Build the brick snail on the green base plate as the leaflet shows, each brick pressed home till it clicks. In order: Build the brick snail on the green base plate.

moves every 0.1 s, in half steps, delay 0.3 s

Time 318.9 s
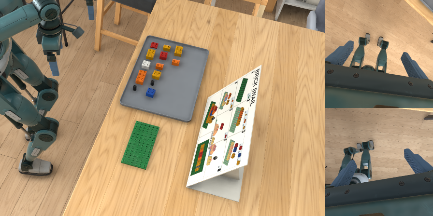C554 R434733461501600500507500400110e371696425 L450750549500600500506500400110e424710618

hold
B501499499
B504496497
B507491494
B511486490
B514481487
B518478484
B520474482
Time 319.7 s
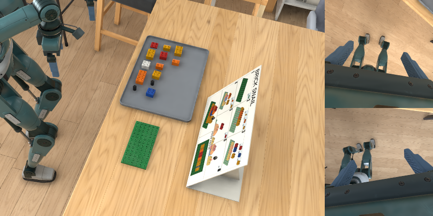C554 R435733458501600500506500400110e371696421 L452750546500600500505500400110e428710614

B523471479
B525468477
B527465475
B529463474
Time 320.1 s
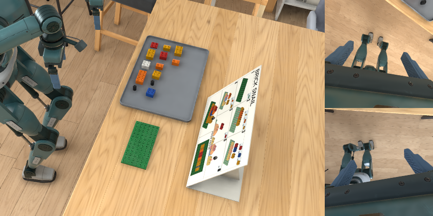C554 R440733444501600500501500400110e374696410 L460750531500600500500500400110e441710599

B530461473
B530461473
B530460472
B531460472
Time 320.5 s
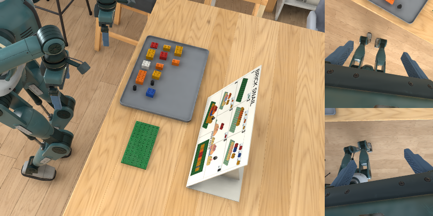C554 R444733423501600500494500400110e377696393 L472750508500600500493500400110e458710577

B530461473
B529463474
B528464474
B526467476
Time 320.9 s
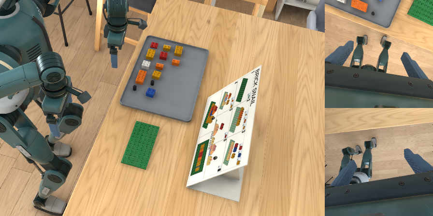C554 R448733399501600500485500401110e378696375 L482750482500600500484500401110e474710552

B524469478
B521472481
B519476483
B516481486
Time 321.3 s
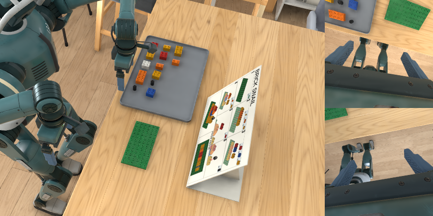C554 R450733378501600500478500402110e378696360 L490750458500600501477501403110e486710529

B512485489
B509489492
B505493495
hold
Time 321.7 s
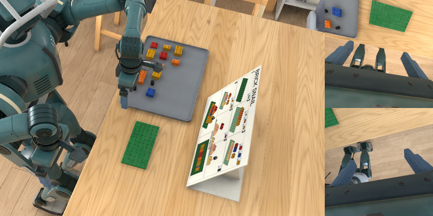C554 R450733364501600500474500404110e377696351 L494750442500600501473501404110e493710515

hold
hold
hold
hold
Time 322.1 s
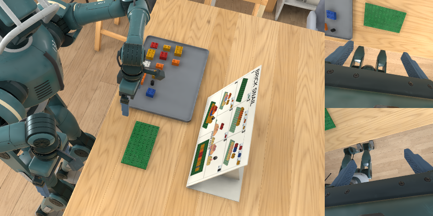C554 R450733361501600500472500404110e377696349 L494750438500600501471501404110e494710512

L502502511500498500460
L508506526500494500460
L515510548500484500460
L522514565500476500460
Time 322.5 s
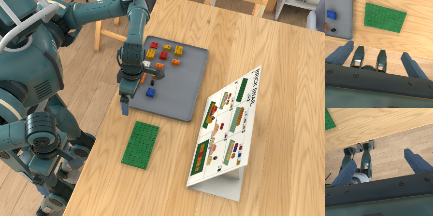C554 R450733361501600500472500404110e377696349 L494750438500600500472500404110e494710513

L528518585500468500460
L531522597500462500461
L533524603501460502500
L533524603501460502500e483516598
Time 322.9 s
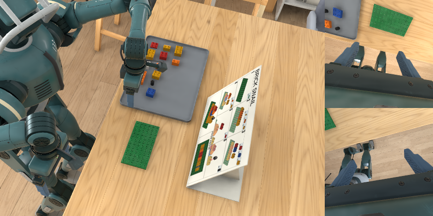C554 R450733361501600500472500404110e377696349 L498752449500600500484500401078e495713526

L533524603501460502500
L533522603500460500500
L533522603502460499500
L533522603502460499500
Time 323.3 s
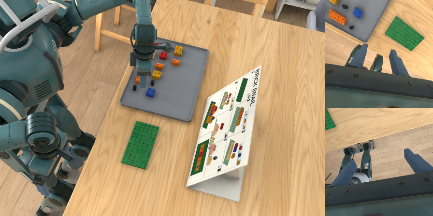C554 R450733361501600500472500404110e377696349 L504757468500600500510500400046e493716542

L533522603501460502500
L532524602501460502500e457522569
L533524603502460499500e456522563
L533522603502460499500e455524559
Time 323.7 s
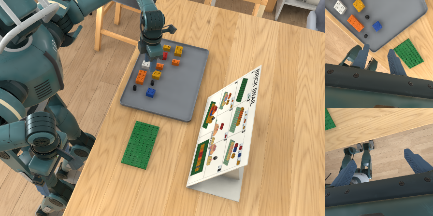C554 R450733361501600500472500404110e377696349 L511762493500600500542500409043e484723564

L533522603500460500500e455522552
L533524603500460500500
L534524602500460500500
L533526600502460499500
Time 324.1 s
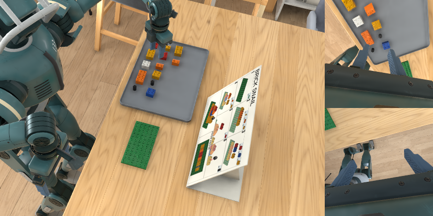C554 R450733361501600500472500404110e377696349 L518767515500600500567500425043e474728577

L532530602502460499500
L531536597502460499500
L528546589500462500500
L525556577500464500500
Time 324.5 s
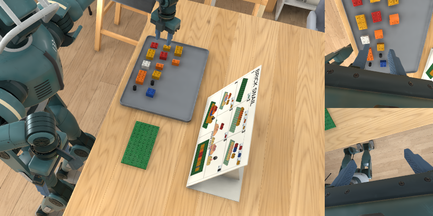C554 R450733361501600500472500404110e377696349 L525772536500600500585500448043e466733584

L518558555502474499500
L511554534502482499500
L504544517502490499500
L502530506
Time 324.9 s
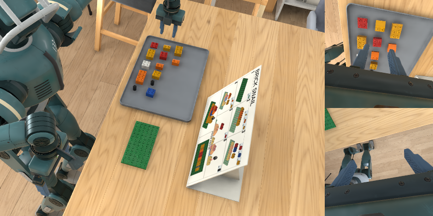C554 R450733361501600500472500404110e377696349 L530783554500600499596500473043e462737587

L501516502500500500500
L500508500
hold
hold
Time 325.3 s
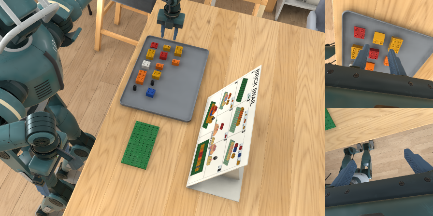C554 R450733361501600500472500404110e377696349 L531790557500600500598500479043e462738587

hold
L500506500
L501514502
L501526504
L499536506
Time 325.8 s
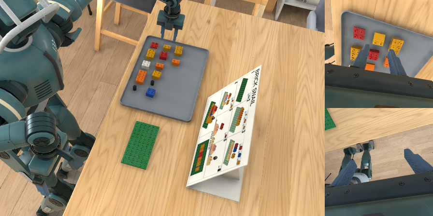C554 R450733361501600500472500404110e377696349 L531792557500600500598500479043e462738587

L499544506
L499546506500502500500
L501542504
L499534503
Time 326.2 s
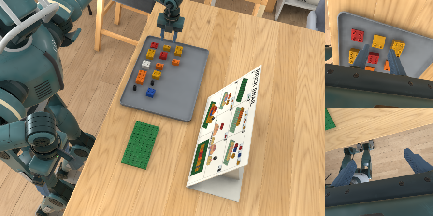C554 R450733361501600500472500404110e377696349 L531798558500600500598500479043e461740588

L500524500
L500514500
L500506500
L500502500
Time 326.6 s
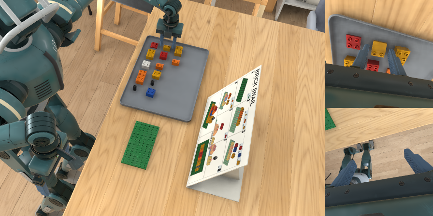C554 R450733361501600500472500404110e377696349 L531806559500600500598500478043e462741587

hold
hold
L500500500500500500460
L500500500500500500460
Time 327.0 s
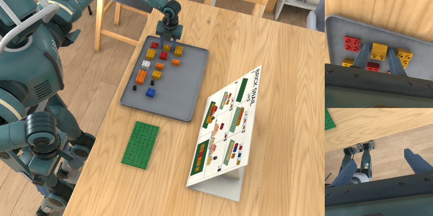C554 R450733361501600500472500404110e377696349 L531807559500600500598500478043e462741587

L500500500500500500460
L500500500500500500466
hold
hold
L500492500
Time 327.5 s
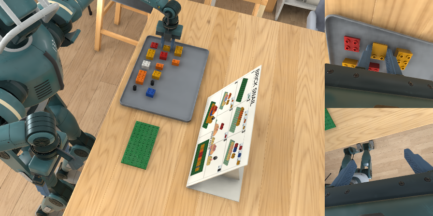C554 R450733361501600500472500404110e377696349 L531807559500600500598500478030e462741587

L500482500
L498462494
L498444482
L491438458e506482494
L485446426
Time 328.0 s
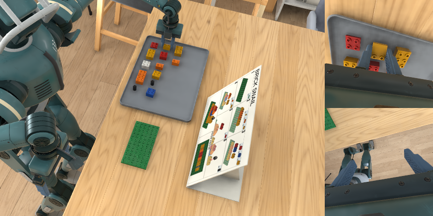C554 R450733361501600500472500404110e377696349 L531803558500600500598500478030e461740588

L481462402
L478480392500502500500
L477490390
L476498388498502501500e547484462
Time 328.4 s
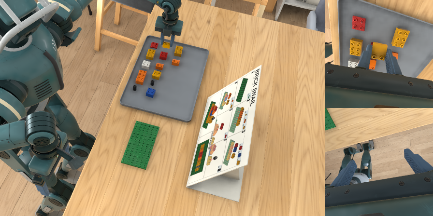C554 R450733361501600500472500404110e377695349 L529793547500600500598500478030e463738587

L476500388
L478500387
L478500387500502500500
L476500388
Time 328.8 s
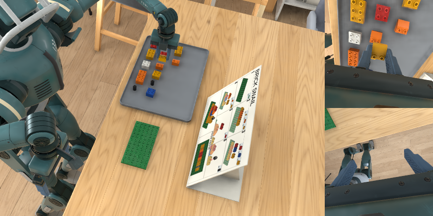C554 R450733361501600500472500404110e377696349 L524791521500600500597500477030e474734578

L476500388e552482430
L476500388498502501500
L478500387
L477500390
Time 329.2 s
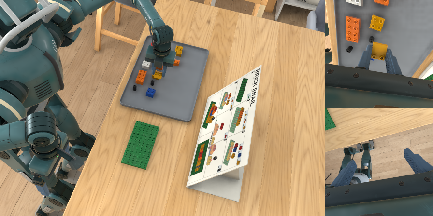C554 R450733361501600500472500404110e377695349 L519791501500600501597500476030e483733569

L477500390
L476500388
L477500390499502498500
L481500395e517492402
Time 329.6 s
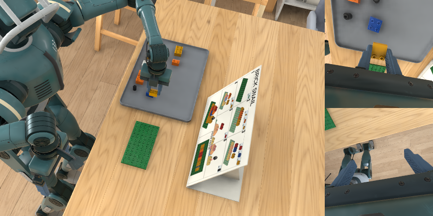C554 R450733361501600500472500404110e377695349 L514791474500600501597501475030e495730547

L483512413
L488530438
L493538464498502501500
L497534485
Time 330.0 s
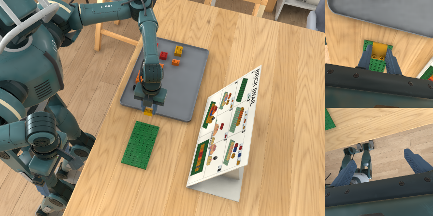C554 R450733361501600500472500404110e377696349 L511792454500600501597500474030e499730531

L499524496
hold
L500504500
hold
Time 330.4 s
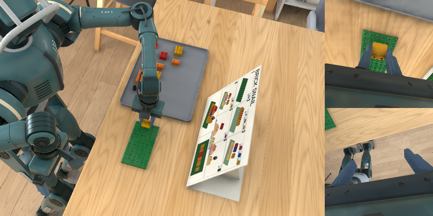C554 R450733361501600500472500404110e377696349 L509799447499600500596501474030e500733522

hold
L499510496
L499520491
L500524493
L501522497
L500518500
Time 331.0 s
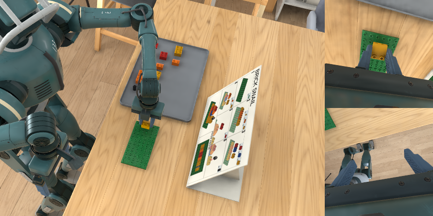C554 R450733361501600500472500404110e377696349 L509801447500600500596501474030e501735521

L500512500
L500508500
L500508500
L500510500
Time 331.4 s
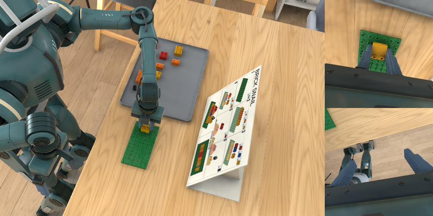C554 R450733361501600500472500404110e377696349 L509805446499600500596501474030e501737520

L500512500
L498518501502500499500
L498522501
hold
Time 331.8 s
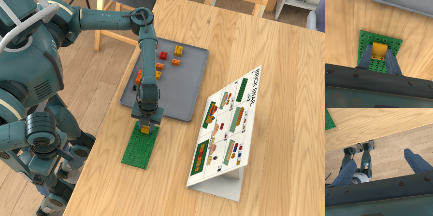C554 R450733361501600500472500404110e377696349 L509806446500600500596500474030e501737520

L500518500499500503500
L498518501498500501500
L498516501
L498510501
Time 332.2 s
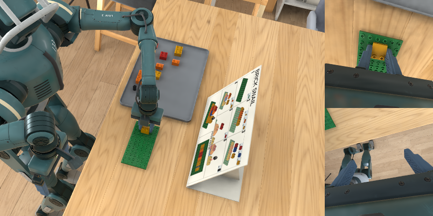C554 R449733361501600500472500404110e377696349 L509807446500600500596500474030e501738520

L498504501
L498502501
hold
hold
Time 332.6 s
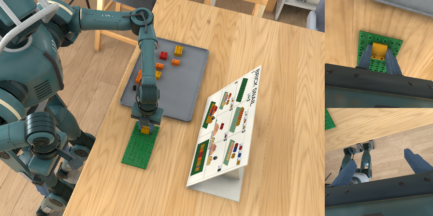C554 R450733361501600500472500404110e377696349 L509807446500600500596500474030e501738520

L500502500501500502517
hold
hold
hold
L500494500
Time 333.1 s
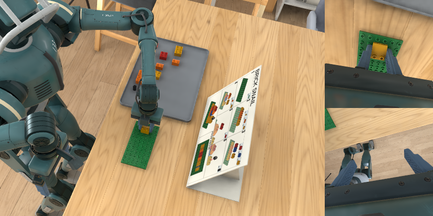C554 R450733361501600500472500404110e377696349 L509807446499600500596501474040e501738520

L500484500
L501468502
L500448507
L499440527
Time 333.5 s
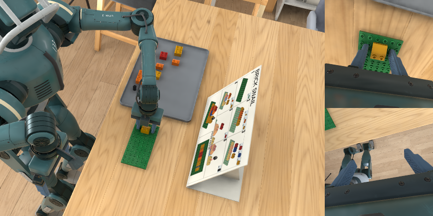C554 R450733361501600500472500404110e377696349 L509806446499600500596501474047e501737520

L496442558
L493456584
L490472598500498500500e482480596
L491486602
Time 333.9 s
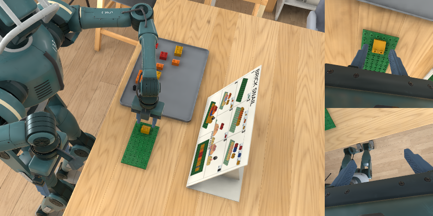C554 R450733361501600500472500404110e377696349 L509796450500600500596500474047e500732527

L491494602
L490496605
L490496605
L490496605
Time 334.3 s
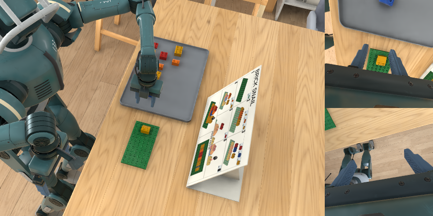C554 R450733361501600500472500404110e377696349 L507790468500600500597500475047e496729543

L490496605
L492500599
L493508591e438512570
L493520572
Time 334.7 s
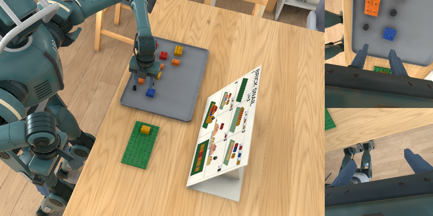C554 R450733361501600500472500404110e377696349 L505789493500600500597500474047e483732568

L495532547500498500500
L497536524
L499528510
L499518503
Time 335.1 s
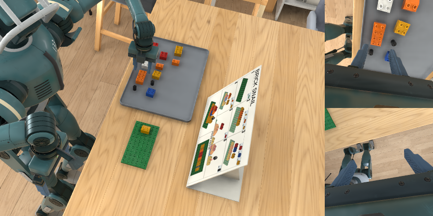C554 R450733361501600500472500404110e377696349 L503792510500600500597500475047e472735580

hold
hold
hold
L502506499
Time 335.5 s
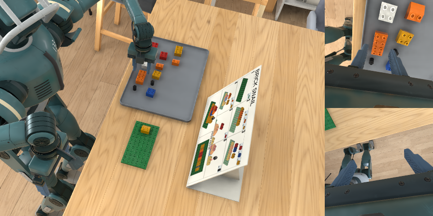C554 R450733361501600500472500404110e377696349 L503797512500600500597500475047e471737581

L502514499
L499524498
L499532498
L499534498
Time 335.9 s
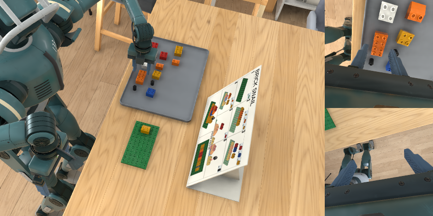C554 R450733361501600500472500404110e377696349 L503799512500600500597500475047e471737581

L500532500
L500524500
L500514500
L500506500
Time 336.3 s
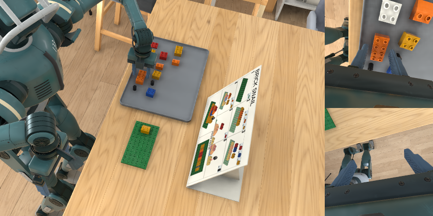C554 R450733361501600500472500404110e377696349 L503805512500600500597500475047e472739580

hold
hold
hold
L500500500502500499460
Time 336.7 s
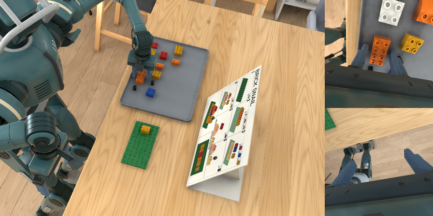C554 R450733361501600500472500404110e377696349 L503807512500600500597500475047e472739580

L502500499502498499460
L502500499500500500460
L500500500500500500464
hold
hold
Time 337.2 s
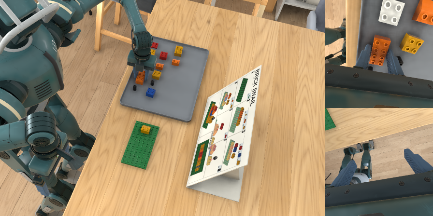C554 R450733361501600500472500404110e377696349 L503807512500600500597500476031e473739580

L500494500
L500484500
L501468497
L501450490
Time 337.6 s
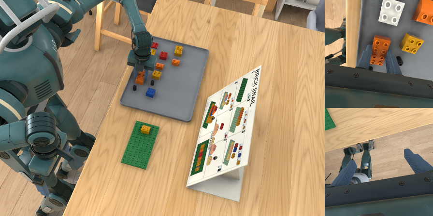C554 R450733361501600500472500404110e377696349 L503807512500600500597500476030e473739580

L501442468e519474482
L502444441e542470458
L502456417e557468438
L503474404
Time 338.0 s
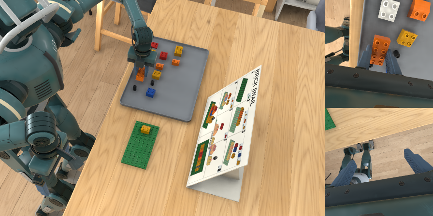C554 R450733361501600500472500404110e377696349 L503799510501600500597499476030e473738580

L503486397498502501500
L503494397
L503498397
L503500397
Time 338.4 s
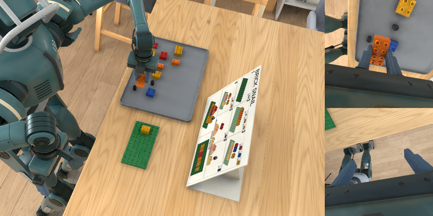C554 R450733361501600500472500404110e377696349 L504791490500600501597500475030e487731563

L502500395e534490400
L503500397500502500500e526488399
L503500397
L505500396
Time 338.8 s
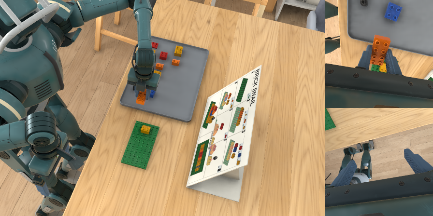C554 R450733361501600500472500404110e377695349 L504791468500600500597500475030e497729543

L503500400
L503502407
L503514426
L503532450499502498500
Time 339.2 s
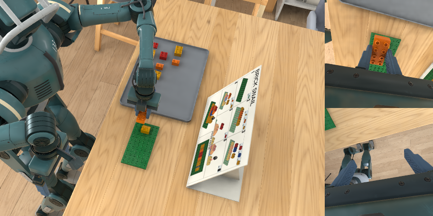C554 R450733361501600500472500404110e377696349 L505791446499600501597501474030e500729521

L502538474
L501532490
L502520499
L500510500
